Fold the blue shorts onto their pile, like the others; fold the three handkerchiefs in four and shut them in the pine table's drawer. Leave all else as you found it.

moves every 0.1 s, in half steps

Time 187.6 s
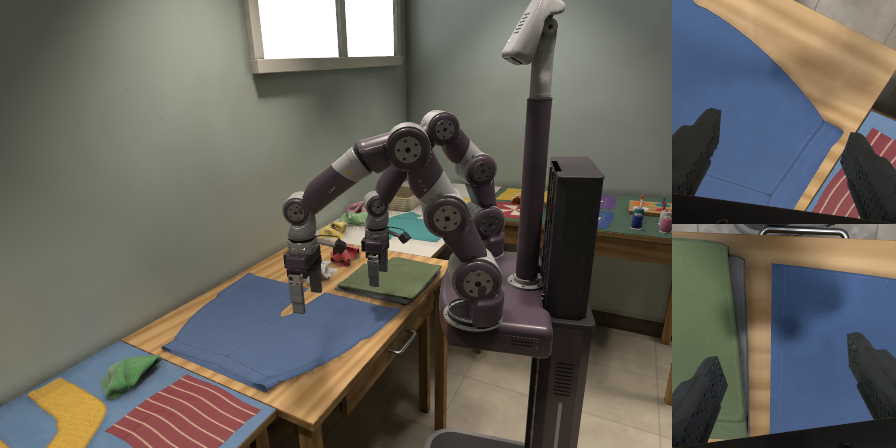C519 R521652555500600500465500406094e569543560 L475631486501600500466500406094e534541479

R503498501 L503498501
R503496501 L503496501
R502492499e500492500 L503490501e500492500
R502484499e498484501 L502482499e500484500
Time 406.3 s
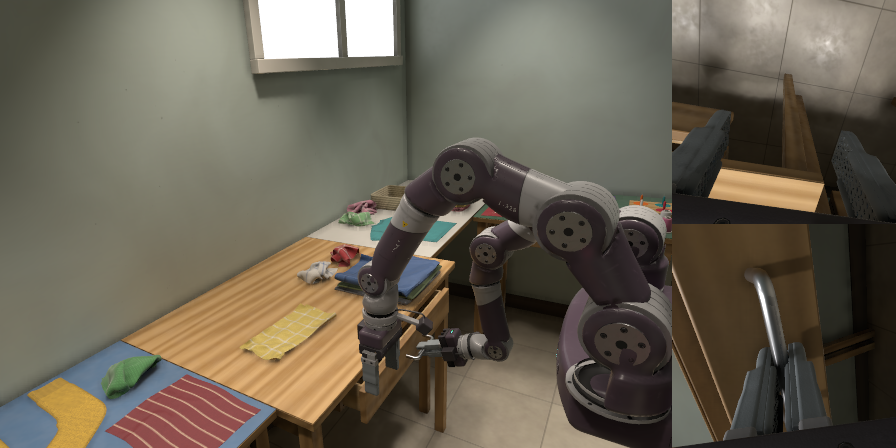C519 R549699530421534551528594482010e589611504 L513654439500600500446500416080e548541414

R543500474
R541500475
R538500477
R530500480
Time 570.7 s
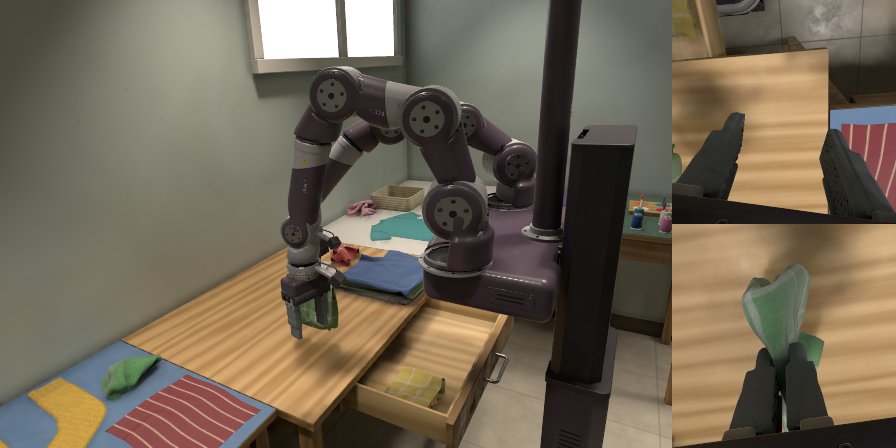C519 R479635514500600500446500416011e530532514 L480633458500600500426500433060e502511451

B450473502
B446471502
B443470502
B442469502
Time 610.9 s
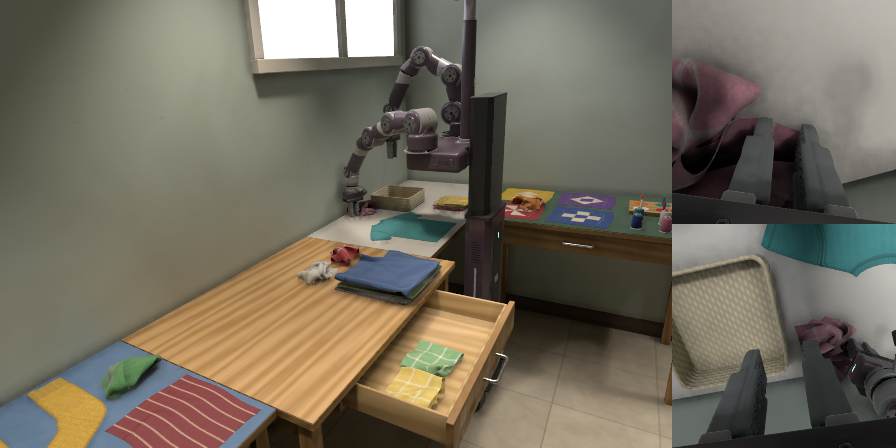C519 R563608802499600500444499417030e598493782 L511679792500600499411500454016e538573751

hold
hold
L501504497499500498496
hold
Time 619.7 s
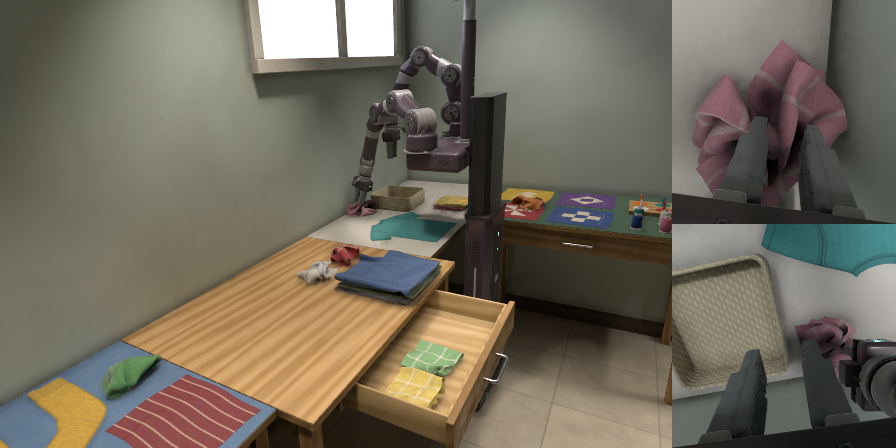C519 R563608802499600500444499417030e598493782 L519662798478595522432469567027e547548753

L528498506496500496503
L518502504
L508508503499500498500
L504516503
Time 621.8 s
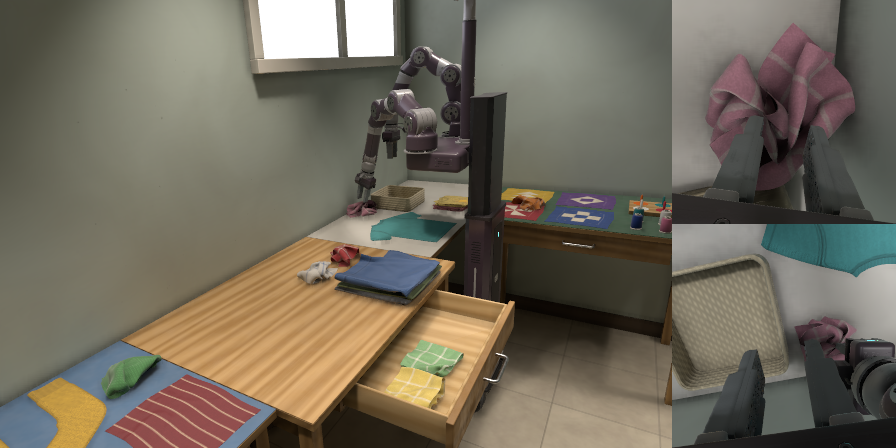C519 R563608802500600499444499417035e598493782 L522658799480596520432472567038e549545754

L508458485498488496500
R501498497500500500505 L509458482497478495505
L507458479499472494500
R501498497501500502505 L506458477501468493505
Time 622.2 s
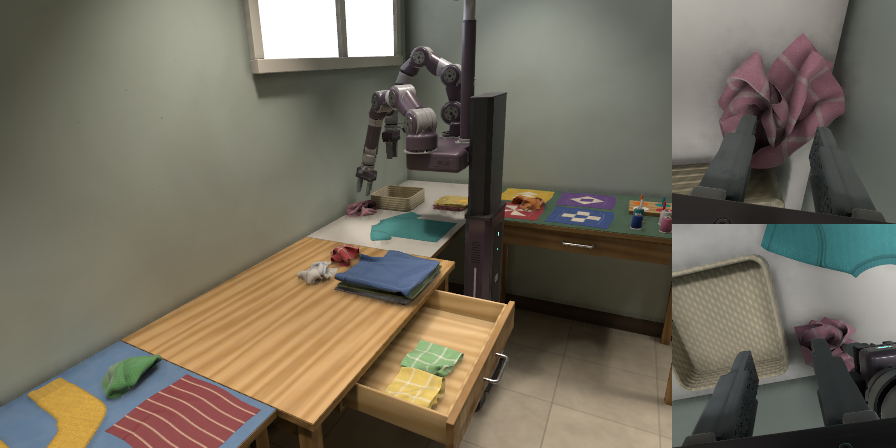C519 R563608802499600499444499417048e598493782 L524649796481597517420475555048e550535753

L504460473498464492500
R501498497502500499505 L504460469498464492505
L503458465498466492500
R501498497500500500505 L501460462498466492506
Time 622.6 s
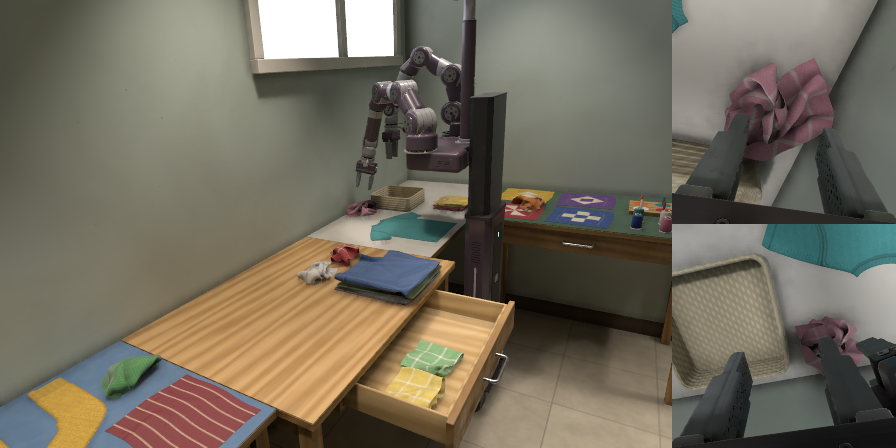C519 R563608802500600500444500417058e598493782 L524640789482598511407480532059e551526749

L499460458498466492500
R501498497500500500505 L499460453498466492505
L498460452500464491500
R502498499500500500506 L496460448500464491505
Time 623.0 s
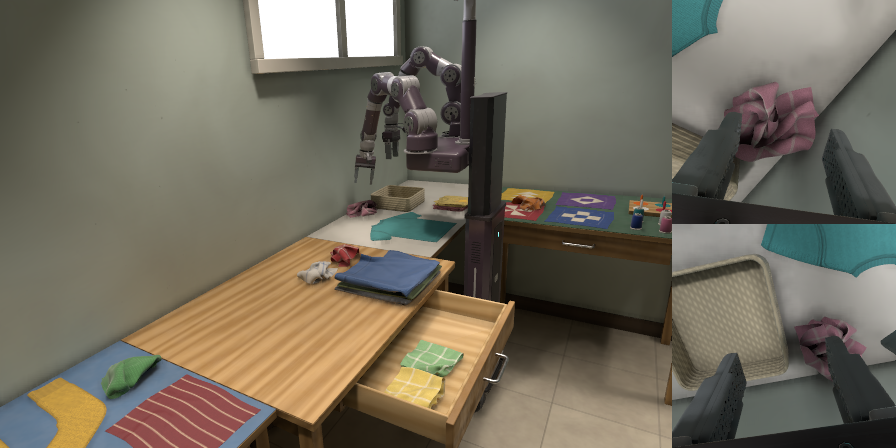C519 R563608802500600500444499417069e598493782 L524632779486599507401485506069e550517744

L496460446498466492500
R499498498500500500505 L496460442498466492505
L495460440498466492500
R501498497501500502505 L494460438498464492505
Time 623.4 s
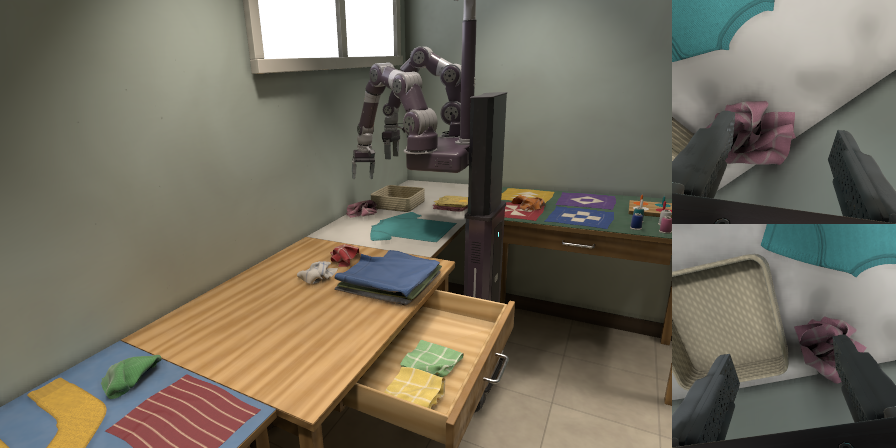C519 R563608802500600499444499417079e598493782 L523623767490599504402491481079e548508735

L493460436498464492500
R502498499500500500505 L493462432498466492505
L492462430498466492500
R501500497502500499504 L492462430498466492504
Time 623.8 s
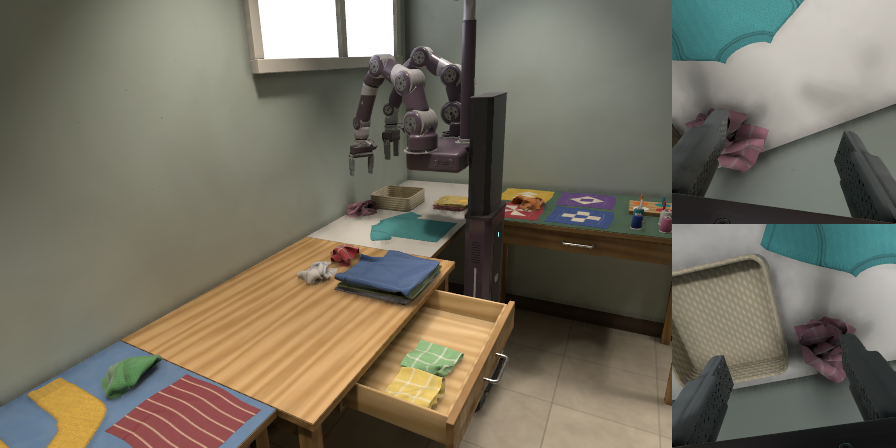C519 R563608802499600499444499417088e598493782 L521615753495600502410497456088e547499725

L491464433498470492500
L493470441497474495500
L496478455497480495500
L497484468498486496500
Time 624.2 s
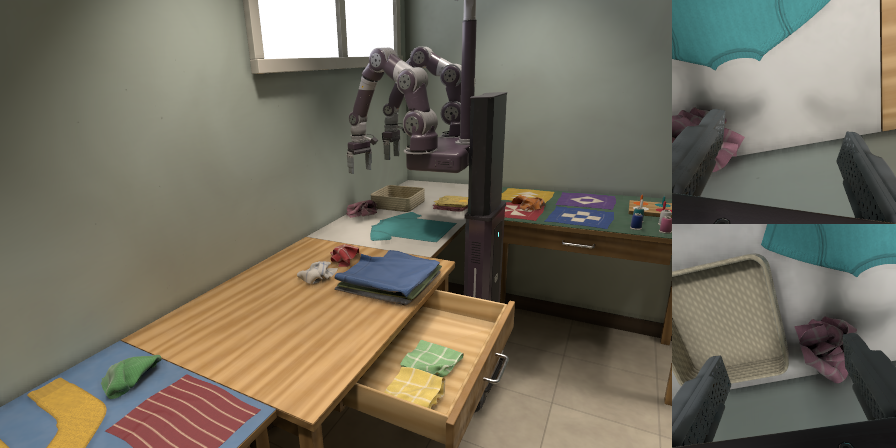C519 R563608801500600500444500417088e598493782 L520609742500600501419500441088e547494716

L498490483499492498500
L501496493497496499503
hold
L502500499500500500500
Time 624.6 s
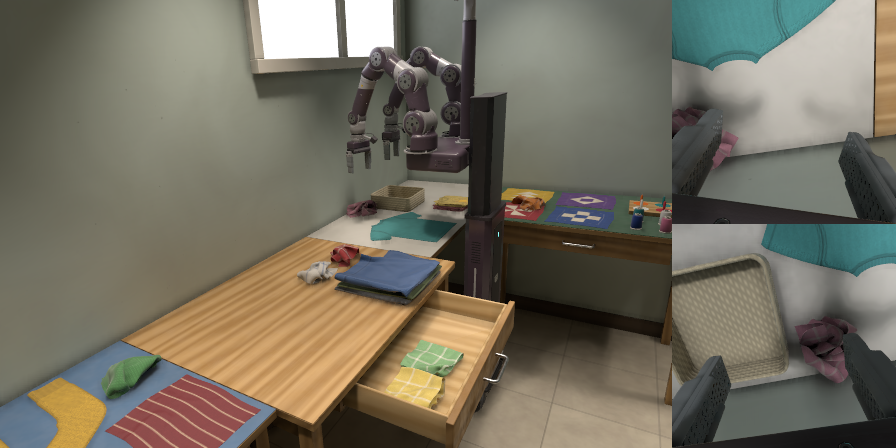C519 R563608802500600500444500417088e598493782 L519609740500600500421500439091e547493715

hold
hold
hold
R502498499
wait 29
R485514496500504500497
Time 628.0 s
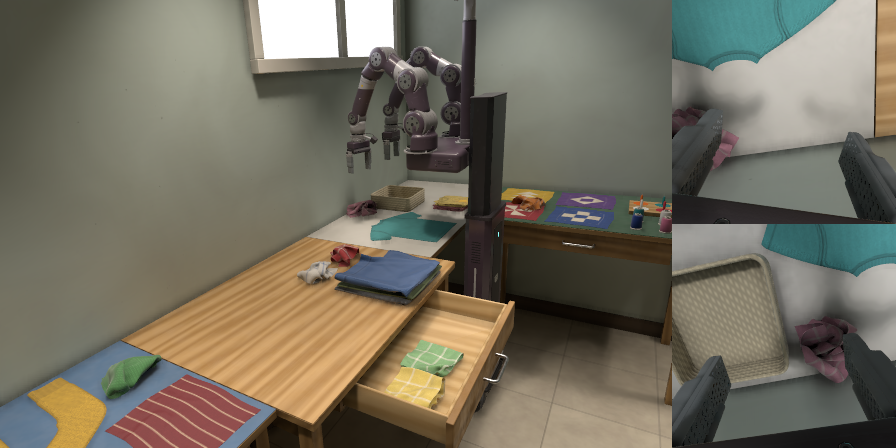C519 R563608802500600500444500417088e598493782 L519609740500600500421500439091e547493715

R468534494500508500500
R449552492500512500493
R437564491500514500484
R434570488499516503500
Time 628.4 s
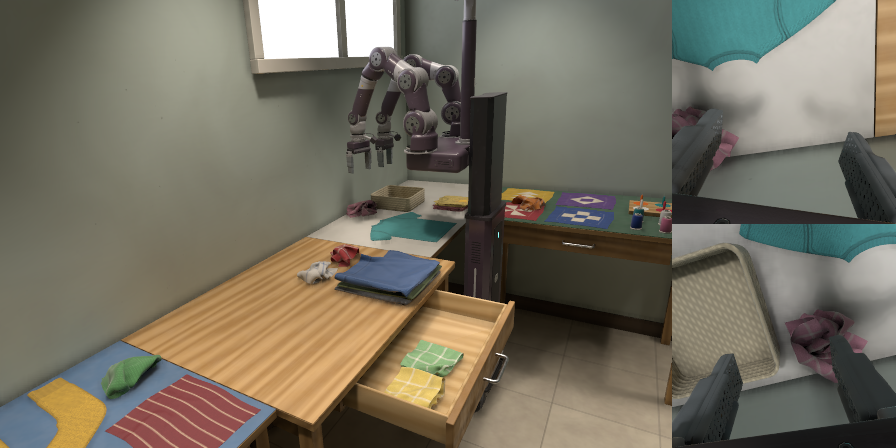C519 R554616801501600500438500421069e586502784 L519609740500600500421500439091e547493715

R436568487499518503492
R440564487501518502500
R443562488501516502492
R445560489501516502500
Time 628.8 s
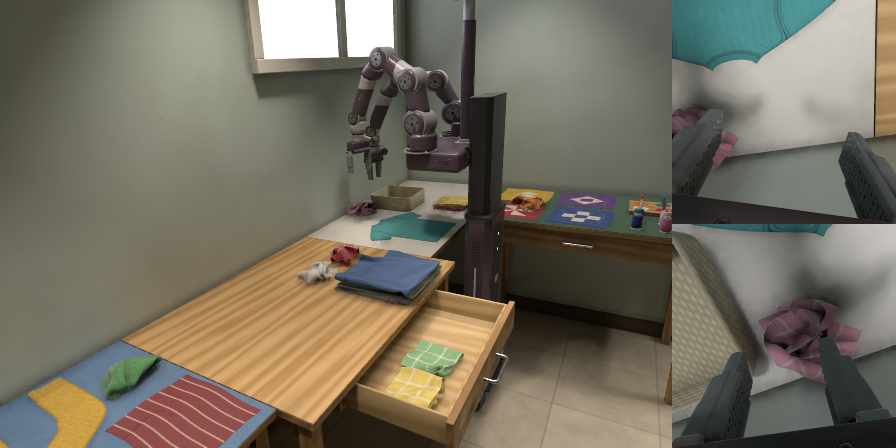C519 R538633798501600500428501431053e573517785 L519609740500600500421500439091e547493715

R447560488501516502492 L502498499
R450556489499516503500
R454554489499516503497
R457552490501514502500
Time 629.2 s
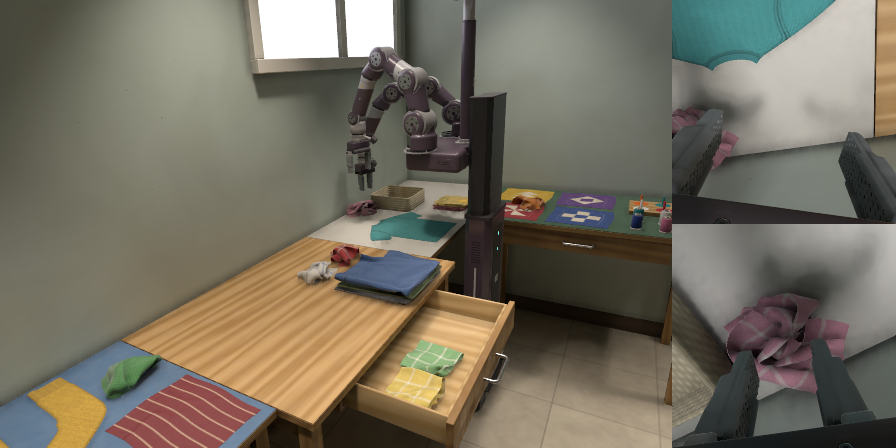C519 R527646796501600500420501440042e564531784 L519609740500600500421500439091e547493715

R461550488501512502496
R462546487499510503500
R465544488499510503497
R469544491501510502500
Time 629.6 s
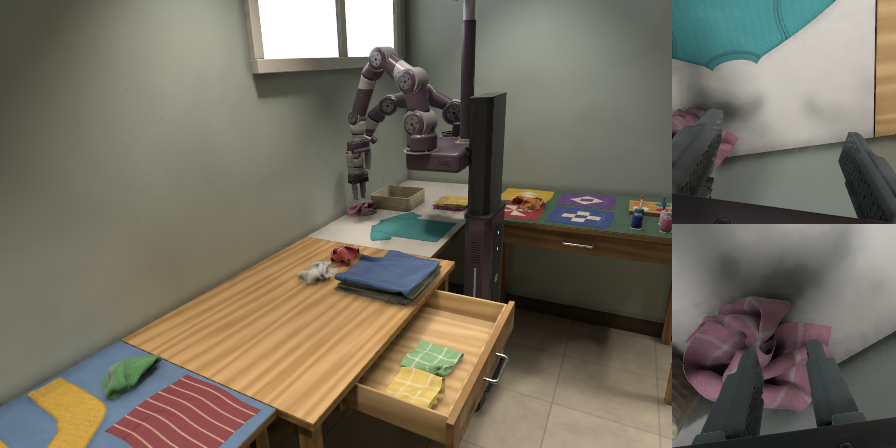C519 R519656794501600499416501446035e559544783 L519609740500600500421500439091e548493715

R470542490501508502500
R475536490499508503500
R480528492499506503497
R487520493501504502500
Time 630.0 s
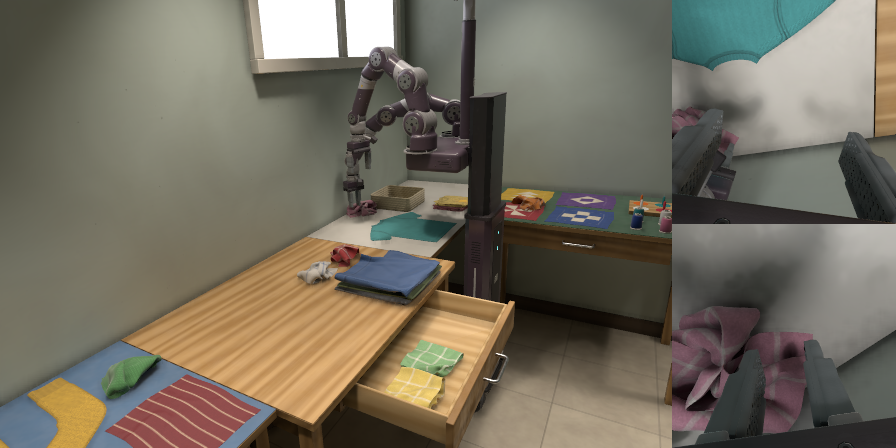C519 R513665792501600499412500452032e557555781 L519609740500600500421500439091e547493715

R493514495500504500500
hold
hold
hold
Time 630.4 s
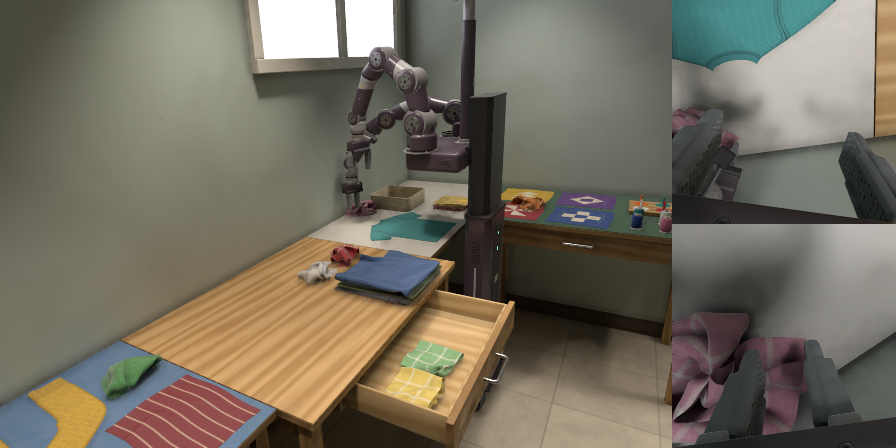C519 R511667791501600499411501454032e557558781 L519609740500600500421500439091e547493715

R504504503
R503510505
R504514507
R504518509
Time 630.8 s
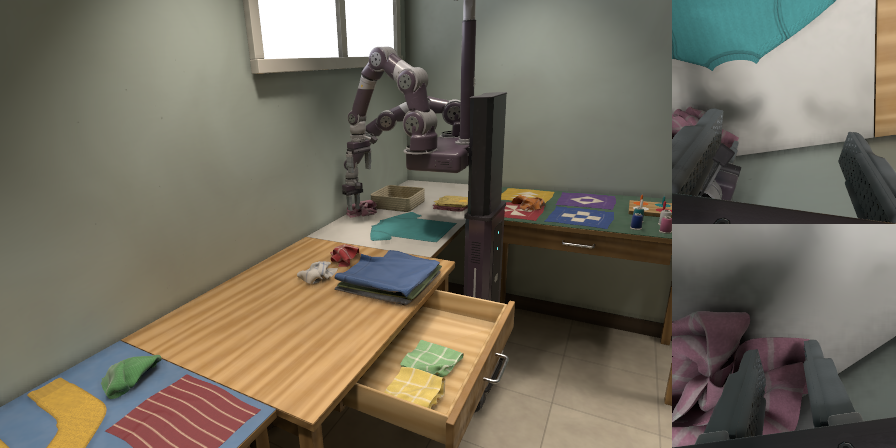C519 R512669792501600499411501454032e557560781 L519609740500600500421500439091e547493715

R504520507
R504522504
R504522503
R504522503
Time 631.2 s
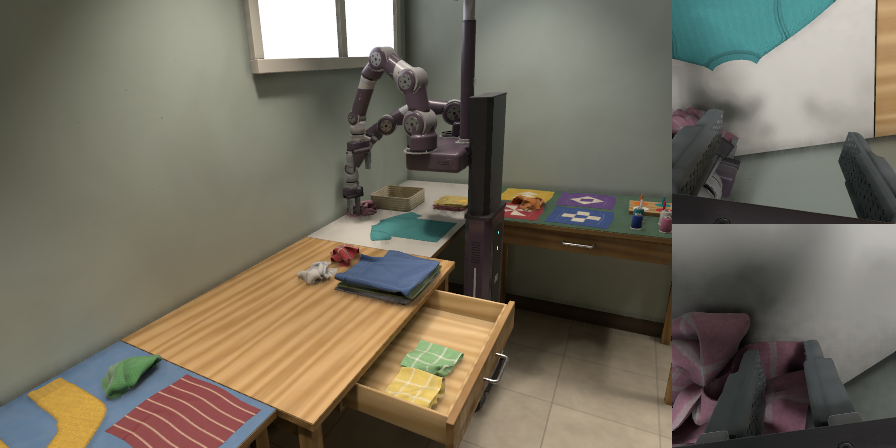C519 R512674793501600499411501454032e557565782 L519609740500600500421500439091e547493715

R501520502
R501516502
R502512499
R502508499
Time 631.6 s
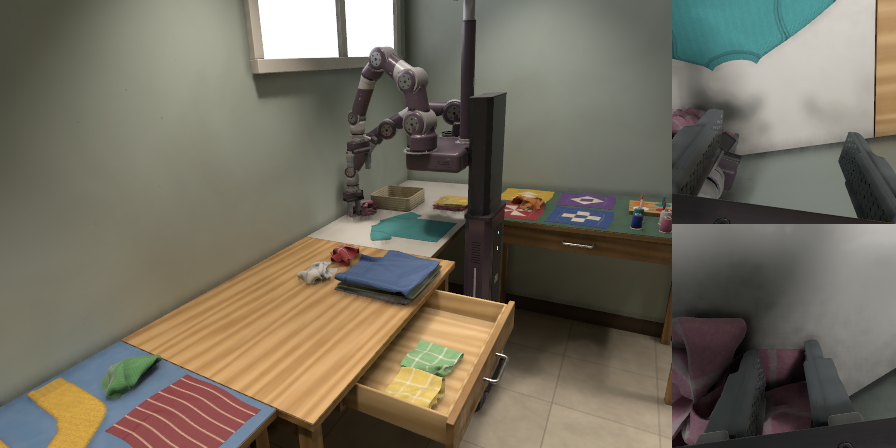C519 R512679794501600499411501454032e558570782 L519609740500600500421500439091e547493715

hold
hold
hold
R502502499500500500495
